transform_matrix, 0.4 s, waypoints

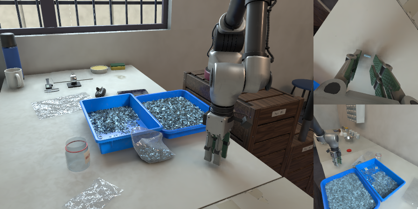R 595 322 27, -2 -1 -100, 88 47 -2, 34. Camera 1035 818 477, -39 -82 -41, -91 42 2
matrix: -0.470 0.882 -0.020 0.595 0.883 0.470 -0.015 0.322 -0.004 -0.025 -1.000 0.027; gripper: 0.034

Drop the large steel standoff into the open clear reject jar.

matrix: -0.470 0.882 -0.019 0.595 0.883 0.470 -0.014 0.322 -0.003 -0.023 -1.000 0.018; gripper: 0.016
